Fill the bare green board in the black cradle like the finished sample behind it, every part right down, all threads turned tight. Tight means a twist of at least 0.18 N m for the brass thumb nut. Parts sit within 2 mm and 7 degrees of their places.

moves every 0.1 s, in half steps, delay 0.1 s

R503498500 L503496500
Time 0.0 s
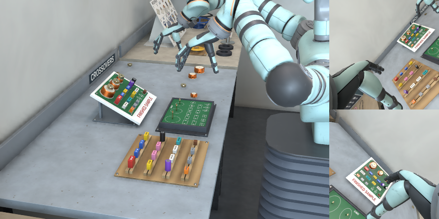C524 R506605616500600500403500525081t513490603i518589604m503590605e578563668 L526588522501600500597500476081t513510603i518411604m503410605e567571449

R501504502 L501504502
R500520503e497510500 L500520503e498514501
R500540503499500498500e494520500 L500536503499500498500e498528501
R500550503e490534504 L498548501e497542500
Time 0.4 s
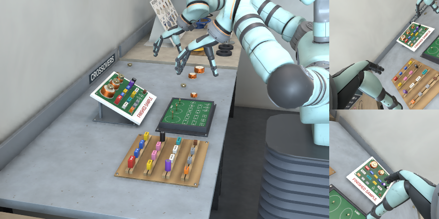C524 R506609616501600500403500525081t513490603i518589604m503590605e578563668 L525592522501600500597499476081t513510603i518411604m503410605e567572449

R498550501e490536504 L498550501e499544498
R503544500e490536504 L503546500e499544498
R508534501e491536505 L507536499e496546498
R508520501501500502500e494532505 L508522501501500502500e491546502
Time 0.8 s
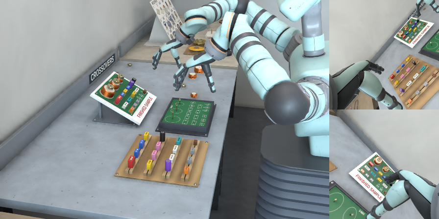C524 R506620617501600500403501525081t513490603i518589604m503590605e576571669 L524603522502600500597498476081t513510603i518411604m503410605e568581449

R507506499 L508508501e490532504
R506494500 L507496499e493514501
hold
hold
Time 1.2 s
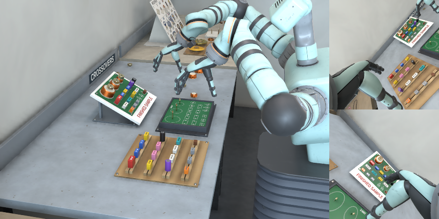C524 R506622616500600500403500525081t513490603i518589604m503590605e576575670 L525605522501600501597499476081t513510603i518411604m503410605e567588449

hold
R503504516t500501500i500499500m500499500 L491506492
R509508535t500505501i500495501m500495500 L482514479
R518512556t500504501i500495501 L473524463
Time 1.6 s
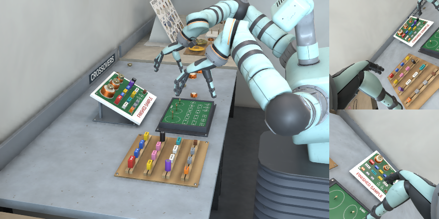C524 R507623620501600500403501525081t513491604i518587605m503588605e578575672 L523607519501600500597499476081t513510603i518411604m503410605e571587447

R526514578498502501500t500506501i500494501m500495500 L465532448
R533518599498508501500t500503500i500499500m500499500 L453540432
R534522611500512500500t500509501i500495501m500498500 L444548421
R533524617502518499500t500501500i500499500m500498500 L439552415500502503500
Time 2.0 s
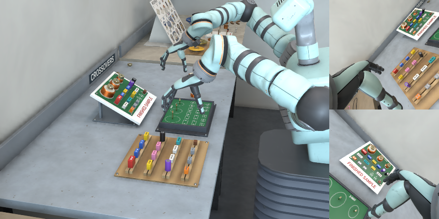C524 R513626637500600499404500528075t513496604i518583605m503584605e587578682 L515615508501600501597499476081t513510603i518411604m503410605e583583445

R533526617502522499500t500506501i500496501m500497500 L438554414
R535526616502524499500t500498500i500501500m500498500 L442550418498500501500
R536524614502524499500 L447546427
R536524617500526500500i500502499 L456538438
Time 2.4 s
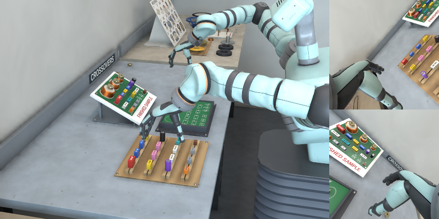C524 R520632662500600500410500544069t513500605i518580606m503582605e603583692 L501626490501600501597500475081t513510603i518411604m503410605e588582445

R536524617500526500500 L465530451
R535524616502524499500 L477522467498500501500
R535524616502524499500 L486514478
R535524616501526502500 L492504488
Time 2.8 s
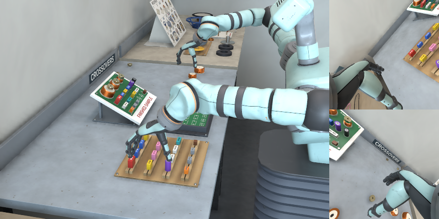C524 R528638688500600500420501560071t513498605i518582605m503582605e617588697 L494633480500600500597500474081t513510603i518411604m503410605e584583445

R536524614501526502500
R536524614502524499500 L503498500
R535522616502524499500
R535522616501524502500
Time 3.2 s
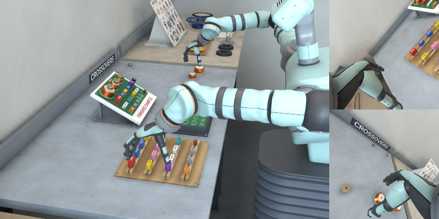C524 R535644713500600499432501574072t513498605i518582605m503582605e625590699 L493633479500600500597500475081t513510603i518411604m503410605e584584445

R534524614501522502500
R533524607503516500500e493502501
R530526598502512499500
R523528578
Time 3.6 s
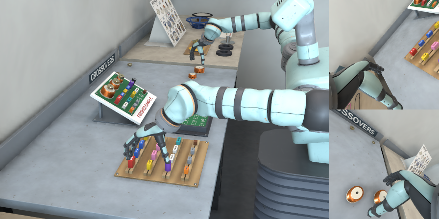C524 R543650738500600499444501583072t513498605i518582605m503582605e627592699 L493633479500600500597500475081t513510603i518411604m503410605e584584445

R516532555501502502500
R508530527
R504526507
R502514499
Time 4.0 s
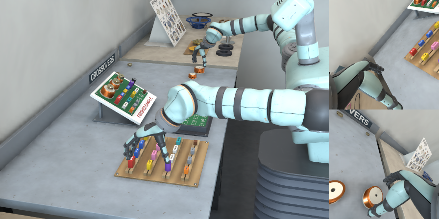C524 R546657748500600499445501584072t513498605i518582605m503582605e625594700 L493633479500600500597500475081t513510603i518411604m503410605e584584445

hold
hold
hold
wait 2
R502494499 L503496500e496510498
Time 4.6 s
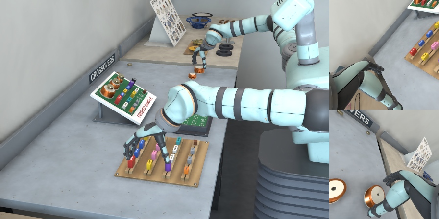C524 R546659748500600500445500584072t513498605i518582605m503582605e625594700 L493633479500600500597500475081t513510603i518411604m503410605e584584445

L504494499
hold
L502496499
hold
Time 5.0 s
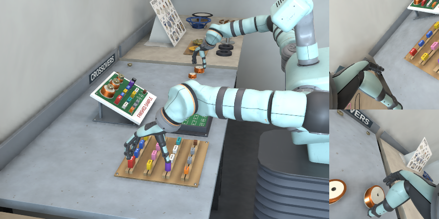C524 R546658748500600500445500584072t513498605i518582605m503582605e625595700 L493633479500600500597500475081t513510603i518411604m503410605e584585444

hold
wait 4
R503504497t500501500i500497500m500498500
R503512497t500503500i500494500m500495500
R502516499
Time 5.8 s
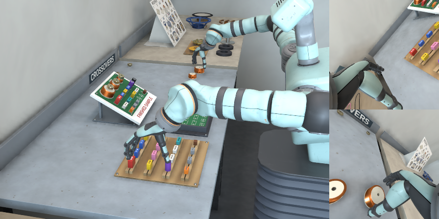C524 R546660748500600500445500584070t513498605i518580605m503581605e625595700 L493633479500600500597500475081t513510603i518411604m503410605e584585444

R502516499t500503499i500494500m500495500
R500512497t500503499i500494500m500495500
R500508497t500503500i500494500m500495500
R502502499t500505500i500494500m500495500
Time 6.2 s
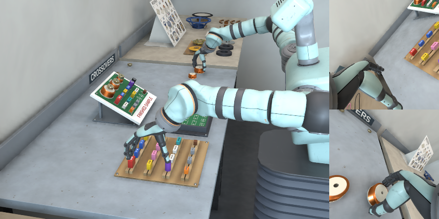C524 R546663748500600500445500584060t513502604i518574605m504576605e624596700 L493633479500600500597500475081t513510603i518411604m503410605e584585444

Rt500506500i500495500m500495500
Ri500498500m500495500
Rt500505500i500501500m500495500
Rt500499500i500501500m500495500
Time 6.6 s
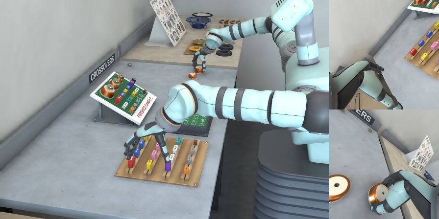C524 R545664748500600500445500584050t513507604i518569605m504569605e624596700 L493633479500600500597500475081t513510603i518411604m503410605e584585444

Rt500505500i500496500m500499500
Rt500514499i500490499m500496499
Rt501524497i500485498m500494498
R502494499t501524496m500493498
R502482499t501524496i499485498m500492498
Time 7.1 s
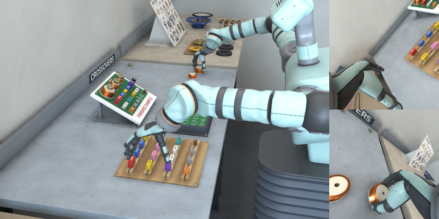C524 R545664748500600500445500584046t513509604i518567605m503568605e624596700 L493633479500600500597500475081t513510603i518411604m503410605e584585444

R502466499m500491498
R501446489
R496432471t502523496
R487440437
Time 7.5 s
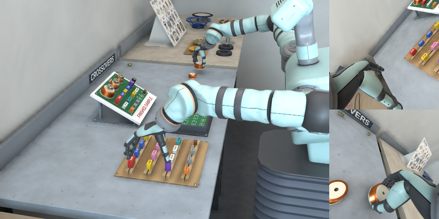C524 R545656746500600500446500584046t512509604i518567605m503568605e625594700 L493633479500600500597500475081t513510603i518411604m503410605e584585444

R479462404
R476480388
R474490382e482490497
R474494382e470488497
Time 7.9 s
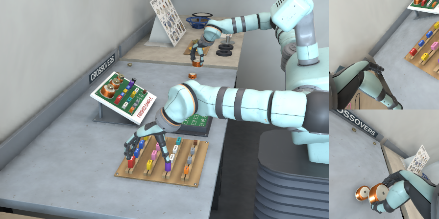C524 R540649726500600500446500584046t513509604i518567605m503568605e628592699 L493633479500600500597500475081t513510603i518411604m503410605e584585444

R474494382e459490496
R474498382
R474498382
R474496382
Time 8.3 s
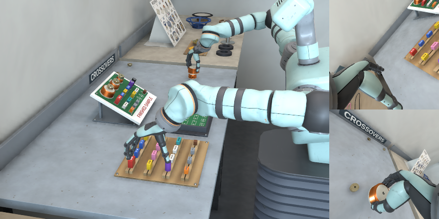C524 R534649701500600500446500584046t513509604i518567605m503568605e621590698 L493633479500600500597500475081t513510603i518411604m503410605e584584444

R475496384
R475494384
R475494384e416484468
R475496384e409484457
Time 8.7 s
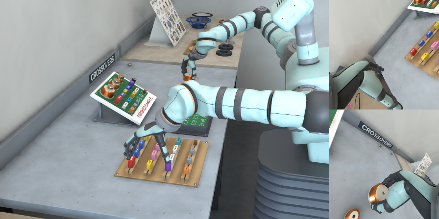C524 R528649675500600500446500584046t513509604i518567605m503568605e606588695 L493633479500600500597500475081t513510603i518411604m503410605e584584444

R475496384e407488449
R475496386
R475494386
R475494386
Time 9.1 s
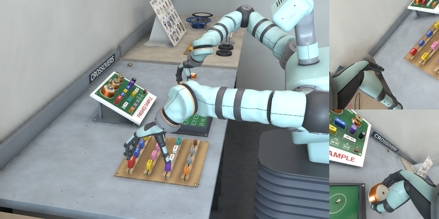C524 R522649649500600500446500584046t513509604i518567605m503568605e586585685 L493633479500600500597500475081t513510603i518411604m503410605e584584444

R476496388
R476496385
R478494387
R477494395
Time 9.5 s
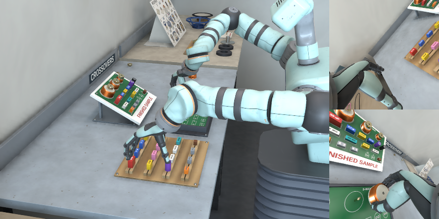C524 R516649624500600500446500584046t513509604i518567605m503568605e569584667 L493633479500600500597500475081t513510603i518411604m503410605e584584444

R481496405
R483496419
R487494437e474514440
R493494456
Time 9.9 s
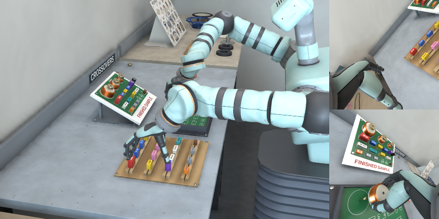C524 R510648602500600500446500584046t513509604i518567605m503568605e558585646 L493633479500600500597500475081t513510603i518411604m503410605e584584444

R496496471
R499496487
hold
hold
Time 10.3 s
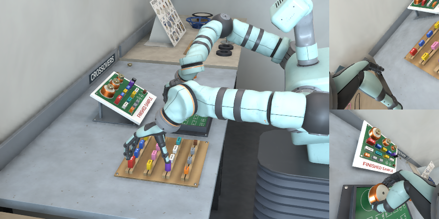C524 R509648598500600500446500584046t513509604i518567605m503568605e557585642 L493633479500600500597500475081t513510603i518411604m503410605e584585445

hold
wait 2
R503494503
R504494505
hold
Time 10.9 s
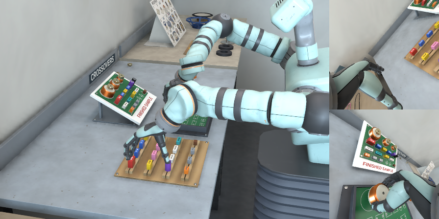C524 R509648598500600500445500584046t513509604i518567605m503568605e557585643 L493633479500600500597500475081t513510603i518411604m503410605e584585444

hold
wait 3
Rt500523496m501491499
hold
hold
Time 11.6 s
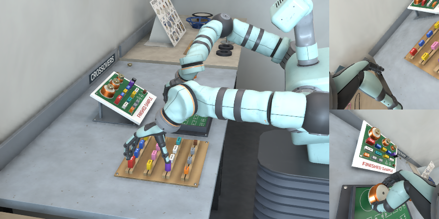C524 R510648599500600500445500584046t512509604i518567605m503568605e557585643 L493633479500600500597500475081t513510603i518411604m503410605e584585444

hold
R503498500498500501500
R503500500
R504504502
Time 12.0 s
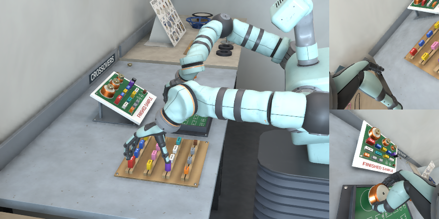C524 R510649598500600499446500584046t512509604i518567605m503568606e557585643 L493633479500600500597500475081t513510603i518411604m503410605e584585444

R504512502
R501520502t503523496
R501528502
R503532500
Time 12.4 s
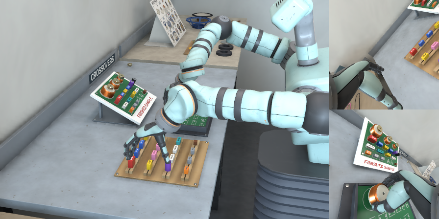C524 R509654598500600499446500584046t512509604i518567605m503568606e556589643 L493633479500600500597500475081t513510603i518411604m503410605e584585444

R504526502
R504512502
hold
hold
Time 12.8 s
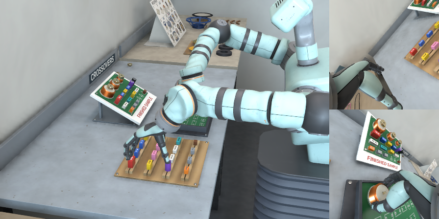C524 R510658598500600499446500584046t513509605i518567605m503568606e555591643 L493633479500600500597500475081t513510603i518411604m503410605e584585444

R501498502
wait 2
Rt501518498i499489499m501494499
R503496503t500506500i500496500m500498500
Rt500499500i500501500m500501500
Rt500499500i500501500m500501500
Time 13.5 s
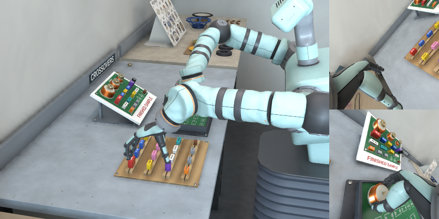C524 R510658599500600500445500584048t513508605i518568606m504568606e555591642 L493633479500600500597500475081t513510603i518411604m503410605e584585445

R503496500t500499500i500502500m500502500
R503494500t500498500i500502500m500503500
R503482500t500495500i500506500m500506500
R502468506t500494500i500508500m500507500
R508456527t500496500
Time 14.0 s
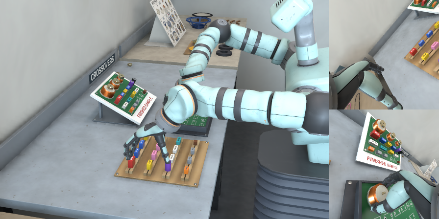C524 R510657598500600499445500584054t513505605i518571606m504572606e555590642 L493633479500600500597500475081t513510603i518411604m503410605e584585444

R513454555
R520466589500498500500e535482579
R525482614500496500500e546494601
R525492622500494500500e556500603
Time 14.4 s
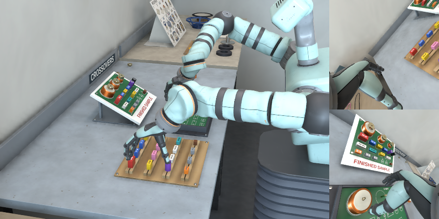C524 R512648610499600499445500583064t513501605i518577606m503577606e561584654 L493633479500600500597500475081t513510603i518411604m503410605e584584444

R526498624502492499500
R527496622502492499500
R529498621502492499500
R526498621500492500500
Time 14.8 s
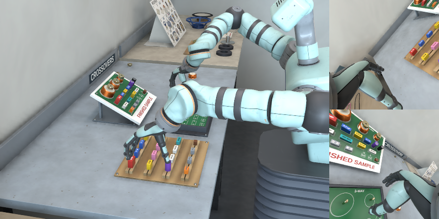C524 R517648637500600499440500580064t513501605i518577606m503577606e576584676 L493633479500600500597500475081t513510603i518411604m503410605e584584444

R526496624500492500500
R526498624502492499500
R525498622503492500500
R526498621501492502500
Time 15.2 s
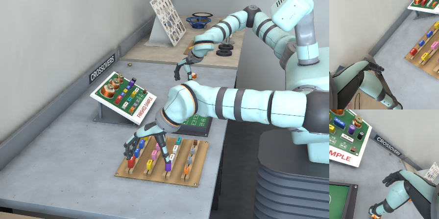C524 R524648667500600499434501575064t513501605i518577606m503577606e602587693 L493633479500600500597500475081t513510603i518411604m503410605e584584444

R527496622500492500500
R527496622502492499500
R526498621503492500500
R526498621501494502500
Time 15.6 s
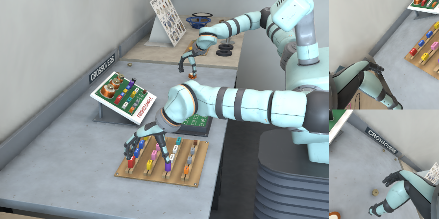C524 R529648694500600500429501571064t513501605i518577606m503577606e619590698 L493633479500600500597500475081t513510603i518411604m503410605e584584444

R526498621500494500500
R524506615500494500500
R520516602501496502500
R515532569
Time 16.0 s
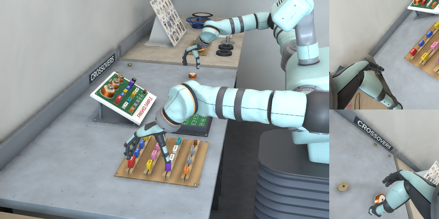C524 R534649719500600499426501567064t513501605i518577606m503577606e626592699 L493633479500600500597500475081t513510603i518411604m503410605e584584444

R510546536
R505542514
R503530503
R502514499
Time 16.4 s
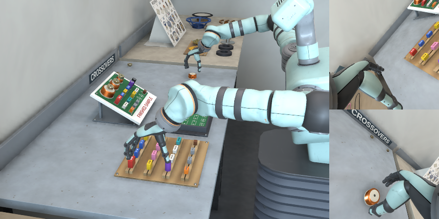C524 R536658727500600500426500567064t513501605i518577606m503577606e625594700 L493633479500600500597500475081t513510603i518411604m503410605e584584444

hold
hold
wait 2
R500496497
R500496494
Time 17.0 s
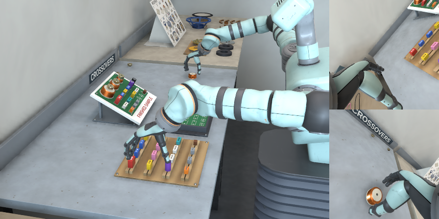C524 R536660727500600500426500567064t513501605i518577606m503577606e624594700 L493633479500600500597500475081t513510603i518411604m503410605e584584444

hold
hold
hold
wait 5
R502504499t500504500i500496500m500496500
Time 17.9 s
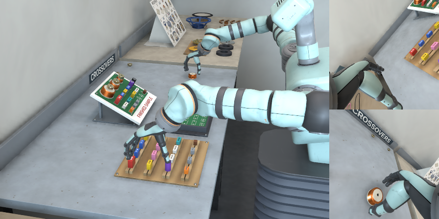C524 R536660727500600500426500567064t513501605i518577606m503577606e624594700 L493633479500600500597500475081t513510603i518411604m503410605e584584444

R502512496
R502516496t500504500m500495500
R502516499t500504500i500496500m500495500
R503512500t500504500i500496500m500495500
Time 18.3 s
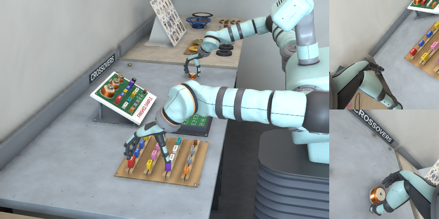C524 R536663726500600500426500567055t513505605i518573606m504572606e623595700 L493633479500600500597500475081t513510603i518411604m503410605e584584444

R503506500t500504500i500496500m500495500
Rt500504500i500496500m500494500
Rt500504500i500495500m500494499
Rt500504500m500494499
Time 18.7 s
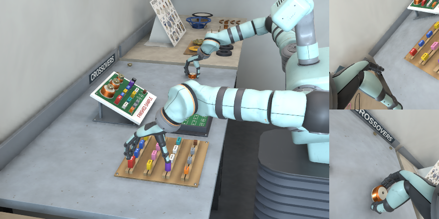C524 R536665726500600500426500567046t513509605i518569606m504567606e623596700 L493633479500600500597500475081t513510603i518411604m503410605e584584444

Rt500504500i500495500m500494500
Rt500504500i500495500m500495500
Rt499500500i500494500m499500500
Rt500499500i500494500m500501500
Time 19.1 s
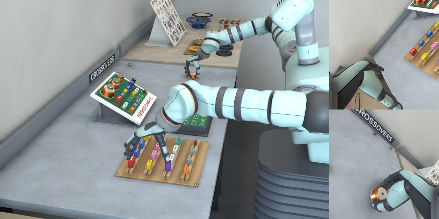C524 R536665726500600500426500567038t513512605i518563606m504562606e623596700 L493633479500600500597500475081t513510603i518411604m503410605e584584444

Ri500494500
Rt500506499i500497499m500497499
Rt501514498i500494498m500495498
R502494499t501516498i499494498m500494499
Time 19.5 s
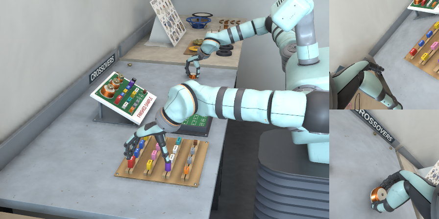C524 R536665726500600500426500567037t513511605i518560606m503561605e623595700 L493633479500600500597500475081t513510603i518411604m503410605e584584444

R502484499t501515498i499492498m500495499
R502468499t501516498i499491498
R501446489m500494498
R498434473t501516497i500490498
